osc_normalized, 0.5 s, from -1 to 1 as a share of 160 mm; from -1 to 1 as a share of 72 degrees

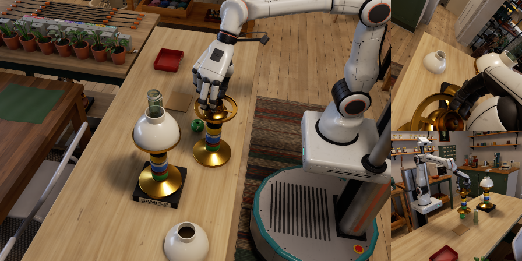R 542 192 267, 0 -1 -100, 36 93 -1, 53, tips 21 30 176, 33 104 178, 9 104 178, -14 57 94, -30 55 85. Base. Camera 459 1119 1052, 11 -70 -71, -98 -18 2

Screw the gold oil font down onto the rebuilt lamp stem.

[0.011, 0.006, 0.006, 0.005, 0.004, 0.625, 0.23, 0.000, 0.000, 0.000, 0.000, -0.009, -0.003, 0.000, 0.000, 0.000, 0.000, 0.000, 0.000, 0.000, 0.000, 0.000, 0.000, 0.000, 0.000]
